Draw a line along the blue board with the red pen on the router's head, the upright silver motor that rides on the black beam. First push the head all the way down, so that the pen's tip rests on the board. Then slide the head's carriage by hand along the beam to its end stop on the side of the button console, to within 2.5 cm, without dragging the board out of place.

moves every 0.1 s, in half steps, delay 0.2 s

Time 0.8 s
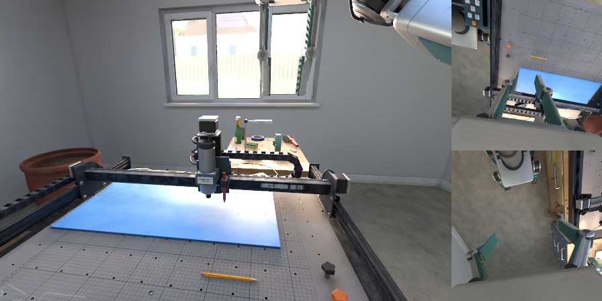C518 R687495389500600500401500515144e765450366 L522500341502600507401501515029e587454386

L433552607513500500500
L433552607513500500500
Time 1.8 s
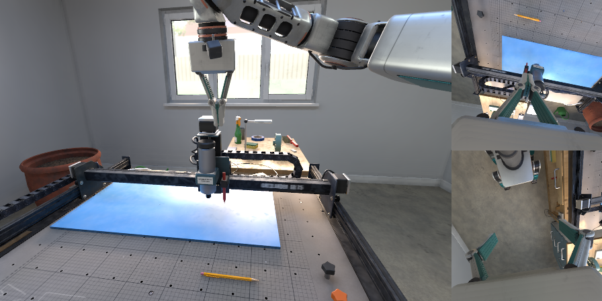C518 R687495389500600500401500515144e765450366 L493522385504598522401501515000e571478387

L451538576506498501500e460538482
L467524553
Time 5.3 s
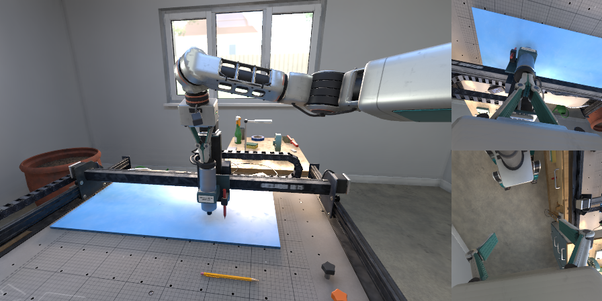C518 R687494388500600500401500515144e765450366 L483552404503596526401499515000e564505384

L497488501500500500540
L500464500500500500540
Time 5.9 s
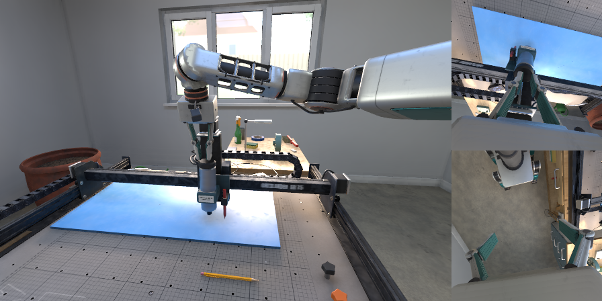C518 R687494389500600500401500515144e765450366 L483546404503596527401499515040e563498385

L512426553498500499533
L516452575
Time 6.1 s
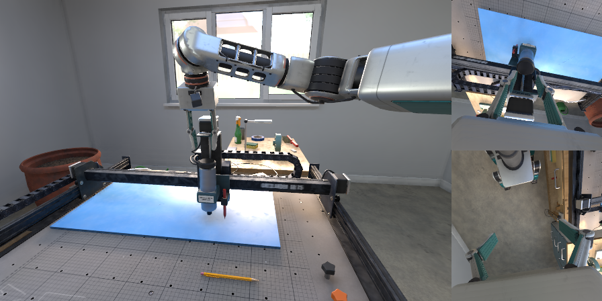C518 R687494389500600500401500515144e765450366 L483537405503596526401499516074e563492384

L515478577
L511496563
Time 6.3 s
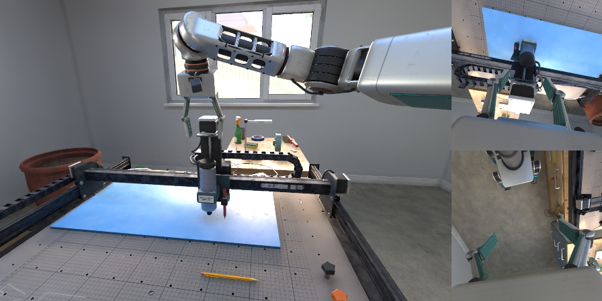C518 R687494389500600500401500515144e765450366 L484531409504597526401500516093e563490384

L505502538
hold
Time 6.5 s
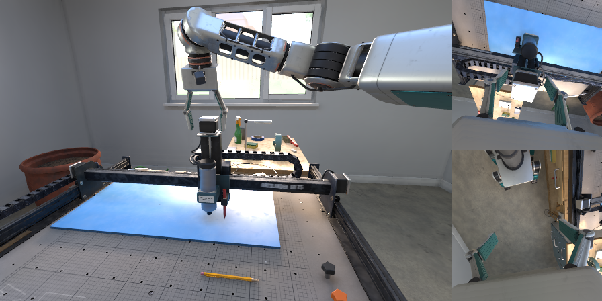C518 R687494389500600500401500515144e765450366 L486529416504597525401500516093e562490384

hold
hold
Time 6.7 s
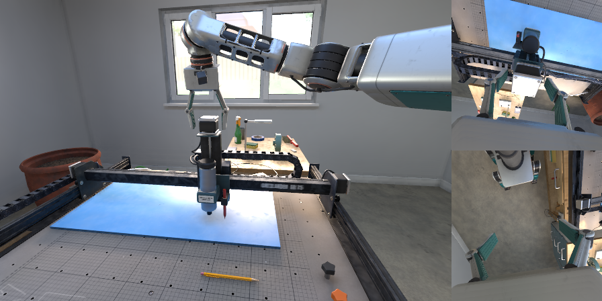C518 R687494389500600500401500515144e765450366 L486529419504597525401500516093e562490384

hold
L502502501501500498460
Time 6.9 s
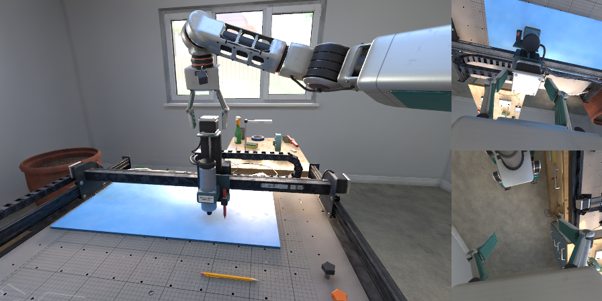C518 R687494389500600500401500515144e765450366 L486529419504597525401500516093e562490384

L507502499500500500460
L509500500500500500460
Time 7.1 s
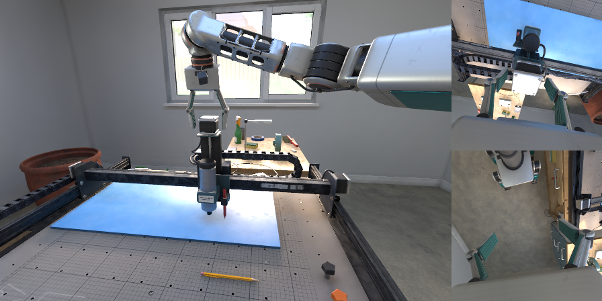C518 R687494389500600500401500515144e765450366 L486529419504597525401500516093e562490384

L514500498
L531500495500500500460
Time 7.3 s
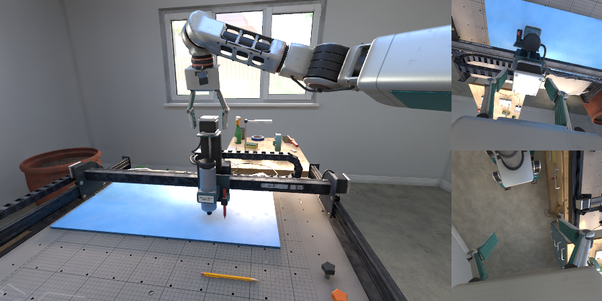C518 R687494389500600500401500515144e765450366 L487529419504597526401500516080e563490385

L555500492498500499460
L589500486500502500490
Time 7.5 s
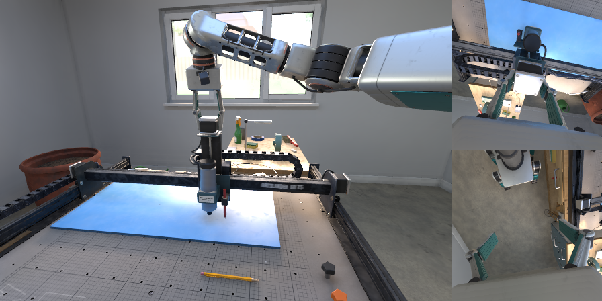C518 R687495389500600500401500515144e765450366 L488529419504597526401500515054e565490386

L617500480498502499490
L629500479498502499490
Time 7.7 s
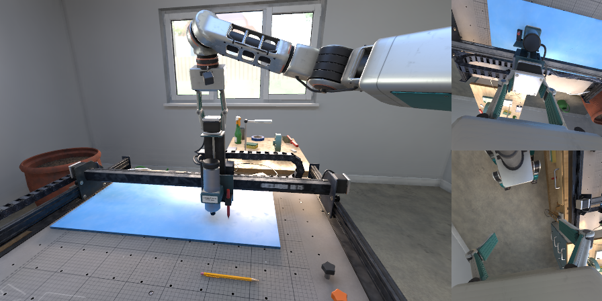C518 R686495389500600500401500515144e765450366 L493529418504596526401500515054e571490389

L627500478
L606500481
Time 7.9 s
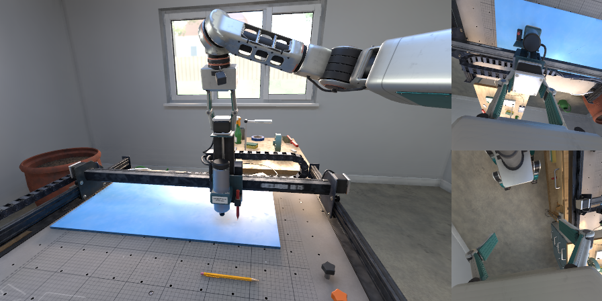C518 R686495389500600500401500515144e765450366 L503529417504596526401500515054e582490394

L583500486
L559500489
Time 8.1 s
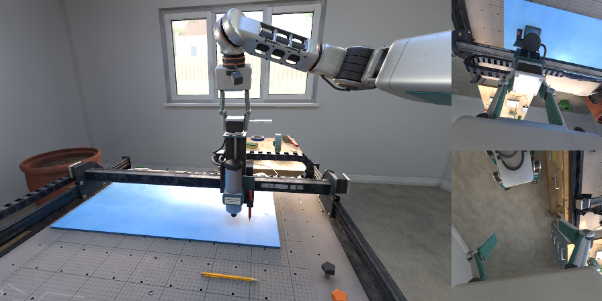C518 R687495389500600500401500515144e765450366 L512529415504596527401499515054e591489396

L542500492
L530500493
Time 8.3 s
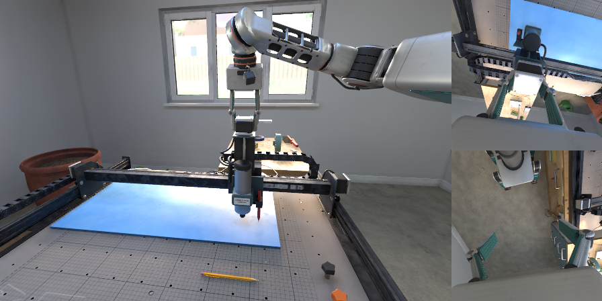C518 R687495389500600500401500515144e765450366 L518529415504596527401499515054e597489397

L523500494
L521500495
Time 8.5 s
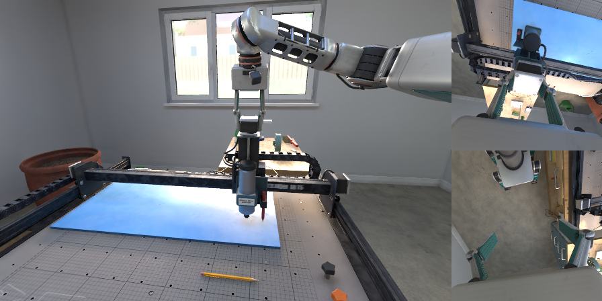C518 R687495389500600500401500515144e765450366 L520529414504596526401500515054e599489398

L516500495
L513500496
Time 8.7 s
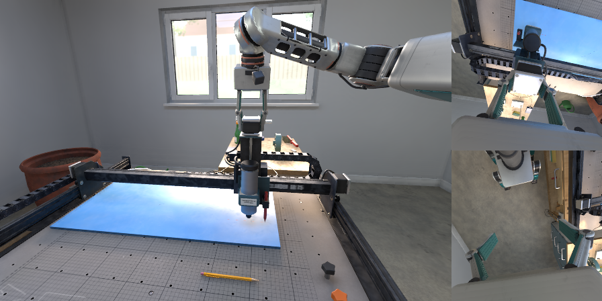C518 R687495389500600500401500515144e765450366 L521529414504596526401500515054e600489398

L513500496498502499500
hold
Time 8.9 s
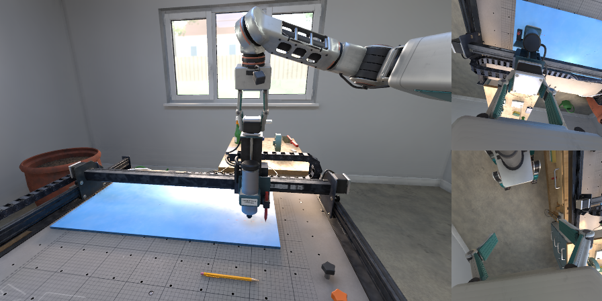C518 R686495389500600500401500515144e765450366 L521529414503596526401499515054e601488398

hold
L508500497498502499539
L504498497
L501482494
R503500499 L501460489
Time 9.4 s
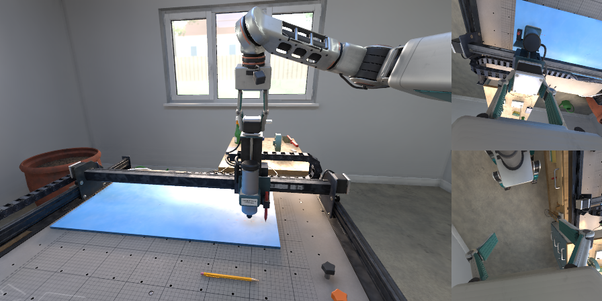C518 R686495389500600500401500515144e765450366 L521529414503596526401499515054e600489398

L496424482
L493398474
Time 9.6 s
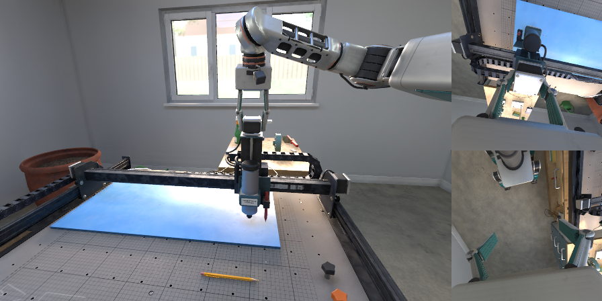C518 R687495389500600500401500515144e765450366 L522528413504597526401500515080e600486398

L492378467
L495378466
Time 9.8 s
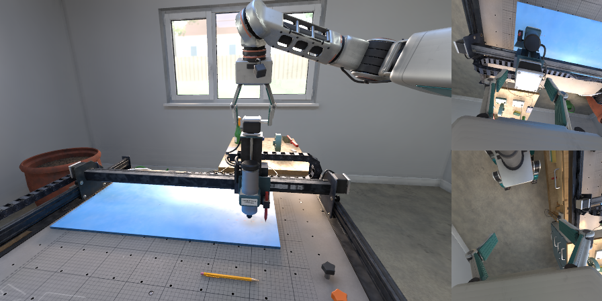C518 R687495389500600500401500515144e765450366 L521522412504597526401500516094e600479397

L495412475
L497454487
